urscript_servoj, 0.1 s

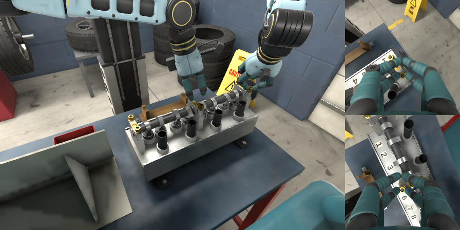R joints 87 14 -102 97 -100 62 -70, 430 73 194, 11 26 -96, 91 -41 0, 0, tips 19 -10 129, 19 6 128, -19 12 131, -19 -13 131. L joints 92 31 -113 74 -79 100 95, 465 250 196, -41 30 -86, 59 81 -1, 0, tips 19 7 129, 19 -7 128, -19 -12 130, -19 13 131. Torso joints 804. Base. Camera 796 -202 509, -66 36 -66, 48 88 0
servoj([1.5228, 0.2481, -1.7821, 1.6988, -1.7478, 1.0821, -1.2165]) # right
rq_move(255) # right
set_thumb([0.019, -0.010, 0.129]) # right
set_index([0.019, 0.006, 0.128]) # right
set_middle([-0.019, 0.012, 0.131]) # right
set_ring([-0.019, -0.013, 0.131]) # right
servoj([1.6072, 0.5353, -1.9690, 1.2941, -1.3804, 1.7411, 1.6585]) # left
rq_move(255) # left
set_thumb([0.019, 0.007, 0.129]) # left
set_index([0.019, -0.007, 0.128]) # left
set_middle([-0.019, -0.012, 0.130]) # left
set_ring([-0.019, 0.013, 0.131]) # left
set_torso([0.804])
set_base([0.000, 0.000, 0.0000])

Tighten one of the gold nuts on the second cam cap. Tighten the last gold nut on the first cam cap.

servoj([1.5360, 0.1892, -1.7984, 1.7278, -1.9155, 1.2040, -0.4654]) # right
set_thumb([0.019, 0.000, 0.124]) # right
set_index([0.019, -0.009, 0.120]) # right
set_middle([-0.019, -0.008, 0.120]) # right
set_ring([-0.019, 0.009, 0.120]) # right
servoj([1.6758, 0.5483, -2.0396, 1.5387, -1.6180, 1.6762, 1.2997]) # left
rq_move(254) # left
set_thumb([0.019, -0.003, 0.124]) # left
set_index([0.019, 0.007, 0.121]) # left
set_middle([-0.019, 0.009, 0.120]) # left
set_ring([-0.019, -0.009, 0.120]) # left
set_base([0.000, 0.000, -0.0003])
